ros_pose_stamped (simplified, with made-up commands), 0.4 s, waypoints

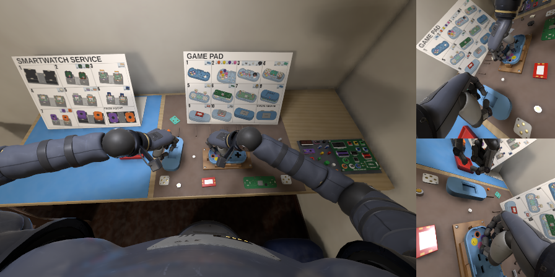R 443 -4 30, 0 0 -100, 62 79 0, 0, tips 17 37 106, 19 54 108, 6 43 69, -10 41 61, -21 40 55. L 398 168 89, 0 0 -100, -83 56 0, 2, tips 17 -35 106, 18 -60 108, 6 -44 74, -9 -40 66, -22 -39 59. Base. Head 4 58. Camera 119 5 652, 53 4 -85, 7 -100 0
right_pose: {position: {x: 0.4431, y: -0.0040, z: 0.0302}, orientation: {x: -0.327, y: -0.945, z: 0.001, w: 0.000}}
right_gripper: {position: 0.0000}
right_thumb: {thumb_x: 0.0173, thumb_y: 0.0365, thumb_z: 0.1063}
right_index: {index_x: 0.0187, index_y: 0.0545, index_z: 0.1081}
right_middle: {middle_x: 0.0062, middle_y: 0.0434, middle_z: 0.0688}
right_ring: {ring_x: -0.0098, ring_y: 0.0407, ring_z: 0.0611}
right_little: {little_x: -0.0213, little_y: 0.0401, little_z: 0.0550}
left_pose: {position: {x: 0.3979, y: 0.1681, z: 0.0887}, orientation: {x: -0.471, y: 0.882, z: -0.001, w: 0.000}}
left_gripper: {position: 0.0019}
left_thumb: {thumb_x: 0.0172, thumb_y: -0.0348, thumb_z: 0.1062}
left_index: {index_x: 0.0180, index_y: -0.0597, index_z: 0.1084}
left_middle: {middle_x: 0.0063, middle_y: -0.0437, middle_z: 0.0740}
left_ring: {ring_x: -0.0095, ring_y: -0.0400, ring_z: 0.0658}
left_little: {little_x: -0.0217, little_y: -0.0394, little_z: 0.0591}
base: {forward: 0.0000, left: 0.0000, turn_left: 0.000}
head: {pan: 0.070, tilt: 1.013}

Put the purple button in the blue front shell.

right_pose: {position: {x: 0.4429, y: -0.0040, z: 0.0292}, orientation: {x: -0.327, y: -0.945, z: 0.001, w: 0.000}}
right_thumb: {thumb_x: 0.0173, thumb_y: 0.0345, thumb_z: 0.1063}
right_index: {index_x: 0.0187, index_y: 0.0565, index_z: 0.1081}
right_middle: {middle_x: 0.0060, middle_y: 0.0433, middle_z: 0.0695}
right_ring: {ring_x: -0.0099, ring_y: 0.0405, ring_z: 0.0618}
right_little: {little_x: -0.0210, little_y: 0.0401, little_z: 0.0549}
left_pose: {position: {x: 0.4398, y: 0.1860, z: 0.0785}, orientation: {x: -0.503, y: 0.864, z: -0.001, w: 0.001}}
left_gripper: {position: 0.0020}
left_thumb: {thumb_x: 0.0172, thumb_y: -0.0349, thumb_z: 0.1062}
left_index: {index_x: 0.0177, index_y: -0.0594, index_z: 0.1082}
left_middle: {middle_x: 0.0063, middle_y: -0.0440, middle_z: 0.0735}
left_ring: {ring_x: -0.0094, ring_y: -0.0400, ring_z: 0.0659}
left_little: {little_x: -0.0215, little_y: -0.0392, little_z: 0.0589}
base: {forward: 0.0001, left: 0.0000, turn_left: 0.000}
